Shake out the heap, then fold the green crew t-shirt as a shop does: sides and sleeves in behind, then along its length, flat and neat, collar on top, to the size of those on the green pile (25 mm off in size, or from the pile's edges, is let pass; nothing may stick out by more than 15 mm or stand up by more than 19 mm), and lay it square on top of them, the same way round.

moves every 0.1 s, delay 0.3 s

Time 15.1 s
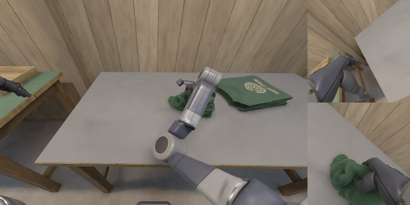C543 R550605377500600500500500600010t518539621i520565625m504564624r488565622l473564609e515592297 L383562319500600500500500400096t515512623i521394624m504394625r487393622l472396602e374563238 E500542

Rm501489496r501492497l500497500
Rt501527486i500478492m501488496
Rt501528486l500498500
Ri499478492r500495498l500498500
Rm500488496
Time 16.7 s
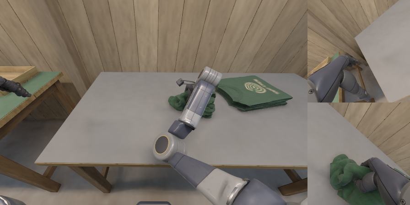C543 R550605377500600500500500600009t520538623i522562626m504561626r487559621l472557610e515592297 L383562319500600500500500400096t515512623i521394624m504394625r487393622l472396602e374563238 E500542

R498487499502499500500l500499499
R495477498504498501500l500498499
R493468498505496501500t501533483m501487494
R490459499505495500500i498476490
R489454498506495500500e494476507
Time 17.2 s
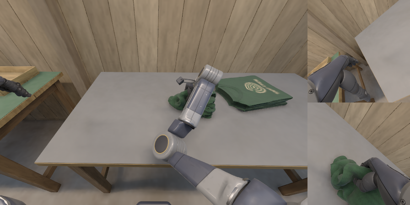C543 R549601377500600501499499600009t520538623i522562626m503560626r487559621l472556609e514591297 L383562319500600500500500400096t515512623i521394624m504394625r487393622l472396602e374563237 E500542

R487453498506495501500e493474506
R486453498506494501500e494475505
R486454498507493501500
R485454499508493502500
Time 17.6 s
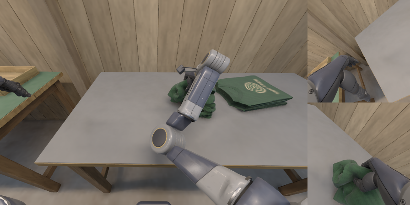C543 R544583377499599510492490599008t520538623i520563626m503560626r487558621l472555609e512584300 L383562319500600500500500400096t515512623i521394624m504394625r487393622l472396602e374563237 E500542

R485455499509492503500
R484455498509491504500
R483455499510490505500e498473502
R483456500510490505500t500531484e497474500
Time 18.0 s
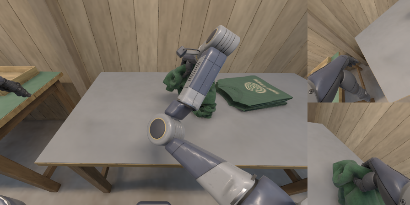C543 R537563377495598521482479596008t520539623i520563626m503560626r487558620l472555609e511573302 L383562319500600500500500400096t515512623i521394624m504394625r487393622l472396602e374563237 E500542

R482457500510490505500e498474499 Le500500500
R481457500510490504500e499476499
R480456501510490504500e499476498
R479456501510490505500
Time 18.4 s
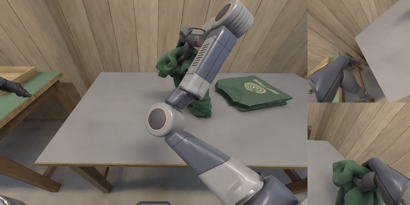C543 R528544378485593533469464588007t521540623i520563626m503560626r487557620l472555609e510562303 L383563319500600500500500400096t515512623i521394624m504394625r487393622l472396602e374563237 E500542

R478458501510489505500
R478459502510490505500
R480462502509491505500l500499500
R482466502509492504500
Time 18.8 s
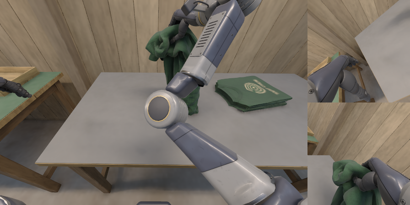C543 R518525379473586542459450576007t522540622i519564626m503560626r488557620l472555609e509551302 L383563319500600500500500400096t515512623i521394624m504394625r487393622l472396602e374563237 E500542

R486474501507494503500e508494503
R490482500505496502500
R495490500503498502500
hold
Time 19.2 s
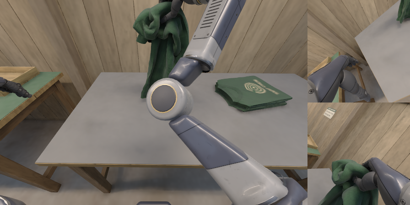C543 R508509381462579548453438563006t523541622i519564626m503560626r488556620l472554609e511542302 L383563319500600500500500400096t515512623i521394624m504394625r487393622l472396602e374563237 E500542

Rr500499500
hold
hold
Rr500499500
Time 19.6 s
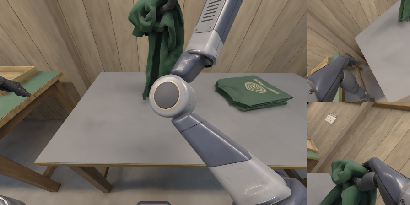C543 R506505381459576550452436560006t523541622i519564626m503560626r488556620l472554609e513540302 L383562319500600500500500400096t515512623i521394624m504394625r487393622l472396602e374563237 E500542

hold
R502499498
Rr501498500
hold
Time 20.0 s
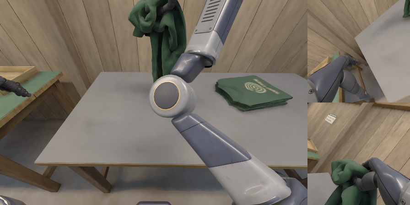C543 R506505381459576550452435560006t523541622i519564626m503559626r488556620l472554609e513540302 L383562319500600500500500400096t515512623i521394624m504394625r487393622l472396602e374563237 E500542

R502499499
Rr500498499
Rm501488494
hold
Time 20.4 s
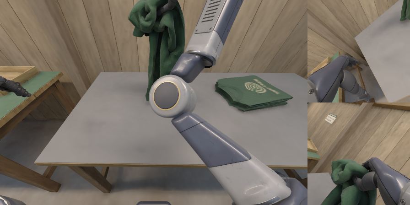C543 R506505381459576550452435560006t523541622i519564626m503559626r488555620l472554609e513540302 L383562319500600500500500400096t515512623i521394624m504394625r487393622l472396602e374563237 E500542

R501498498 L501498499
R501495498r500499500e501496501 L501495499e500496501
R501490498i501474490e501491501 L501490499e500491501
R502486498e500487501 L501486499e500488501
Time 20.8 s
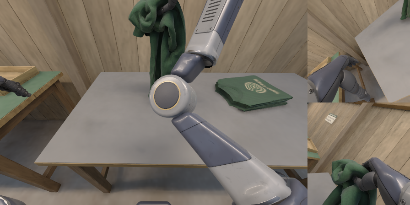C543 R506505381459576550452435560006t523541622i519564626m503559626r488554620l472554609e513540302 L383562319500600500500500400096t515512623i521394624m504394625r487393622l472396602e374563237 E500542

R502484498t496531484r500498499e500484501 L501484498e500485501
R501481499t494534483m502488495l500499500e501481501 L501481498e500482501
R501478499t495536482i489479491m502488495e502479501 L501477499e500479502
R502475498l500499500e503477501 L502475499e500477503
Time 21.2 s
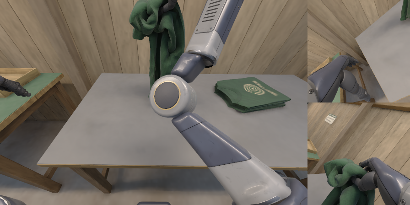C543 R506505381459576550453435560007t527537623i531560626m503558625r488554621l472554609e513542302 L383562319500600500500500400096t515512623i521394624m504394625r487393622l472396602e374564238 E500542

R502478498l500499500e502479501 L502478499e500480502
R501480499i490477491e501481500 L501480499e500482501
R501482499e500483500 L500482499e500483501
R501482498t495536481m500488495e500482501 L501482499e500483501
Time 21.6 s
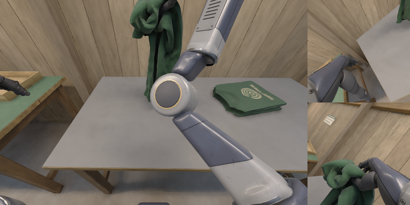C543 R507503381459576550453435560006t526537624i529560626m504557625r488553620l472553609e514541302 L383561319500600500500500400096t515512623i521394624m504394625r487393622l472396602e374563238 E500542

R501480498i492476490l500499500e500481501 L501480499e500481501
R501479498t496537481e501479501 L502478498e500480501
R502480498i494475489e501480500 L501480498e500481501
R502482499i498474489m502489495e501483500 L501483499e500483501
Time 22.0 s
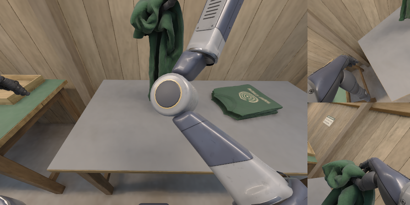C543 R506503381459576550453435560006t525537624i527560627m503556625r488552620l472553609e514541302 L383561319500600500500500400096t515512623i521394624m504394625r487393622l472396602e374563238 E500542

R501482499l500499500e501483501 L501482499e500483501
R501481498t497537481e501482501 L501481499e500482501
R501483498e500483501 L501482499e500483501
R501482498i498473489e500482500 L501482498e500483501
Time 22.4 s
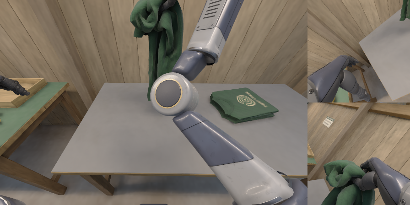C543 R506503381459576550453435560005t524538624i522561627m503555626r488552620l472552609e514540302 L383560319500600500500500400096t515512623i521394624m504394625r487393622l472396602e374563238 E500542

R502482498t497537480e500482500 L502483498e500483501
R502482498m501488494e501482501 L502482499e500483501
R501481499i498473488l500499500e501482501 L501480499e500482502
R501480499e501481501 L501480499e500481501
